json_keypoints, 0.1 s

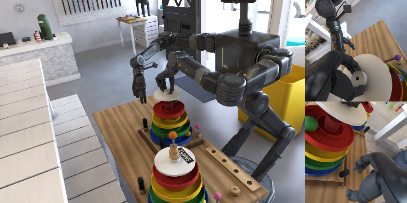R 480 -274 203, 0 0 -100, 40 92 0, 49, tips 15 15 124, 23 79 125, 6 79 125, -10 41 66, -21 39 60. L 400 -113 299, 0 1 -100, -26 97 1, 31, tips 15 -22 124, 24 -69 125, 6 -69 125, -10 -42 56, -22 -42 51. Base. Camera 890 879 845, -33 -81 -48, -90 42 -10
{"right": {"points": [479.8, -273.8, 322.5, 466.1, -305.4, 202.5, 493.9, -241.9, 202.6], "thumb": [15.1, 14.6, 124.4], "index": [23.4, 78.7, 125.5], "middle": [6.0, 79.2, 125.3], "ring": [-9.9, 40.7, 66.0], "little": [-21.0, 38.7, 59.5]}, "left": {"points": [399.8, -114.2, 419.3, 393.5, -88.6, 299.5, 406.9, -138.2, 299.2], "thumb": [14.9, -22.3, 124.3], "index": [23.8, -68.5, 125.4], "middle": [6.4, -68.8, 125.2], "ring": [-10.3, -42.1, 55.9], "little": [-21.9, -41.5, 50.6]}, "base": [0.0, 0.0, 0.000]}

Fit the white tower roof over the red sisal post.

{"right": {"points": [479.7, -273.8, 322.7, 466.0, -305.4, 202.7, 493.8, -241.9, 202.8], "thumb": [15.2, 14.6, 124.3], "index": [23.4, 78.2, 125.4], "middle": [6.0, 79.6, 125.2], "ring": [-10.1, 40.4, 66.2], "little": [-21.4, 38.7, 59.7]}, "left": {"points": [399.9, -113.4, 414.7, 395.4, -94.9, 294.8, 404.7, -130.1, 294.6], "thumb": [16.7, -43.8, 118.7], "index": [21.9, -57.3, 122.2], "middle": [6.1, -58.5, 121.8], "ring": [-10.1, -42.0, 56.2], "little": [-21.3, -41.1, 50.9]}, "base": [-0.1, 0.1, 0.000]}
